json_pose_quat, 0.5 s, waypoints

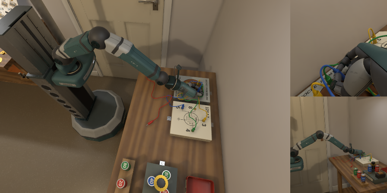R 870 -60 858, 74 49 -45, 55 -83 0, 0, tips 18 36 105, 19 55 108, 7 45 63. Base. Camera 675 -560 1556, -13 50 -85, 98 17 -5
{"arm": {"position": [0.870, -0.060, 0.858], "rotation": [0.149, -0.816, -0.245, -0.501], "gripper": 0.000, "thumb": [0.018, 0.036, 0.105], "index": [0.019, 0.055, 0.108], "middle": [0.007, 0.045, 0.063]}, "base": [0.000, 0.000, 0.000]}

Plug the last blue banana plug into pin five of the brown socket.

{"arm": {"position": [0.861, -0.070, 0.852], "rotation": [0.140, -0.854, -0.275, -0.419], "thumb": [0.020, 0.056, 0.093], "index": [0.024, 0.033, 0.093]}}
